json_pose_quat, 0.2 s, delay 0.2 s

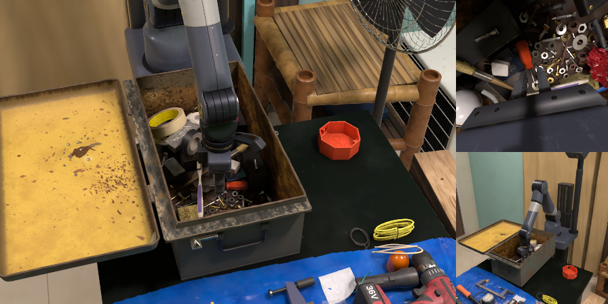R 484 19 31, 0 0 -100, 98 -21 0, 22. Camera 1431 -206 1063, -70 18 -69, 25 97 0
{"arm": {"position": [0.484, 0.019, 0.031], "rotation": [0.002, -0.777, -0.629, 0.001], "gripper": 0.022}}

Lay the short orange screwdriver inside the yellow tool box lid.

{"arm": {"position": [0.483, 0.019, 0.030], "gripper": 0.000}}
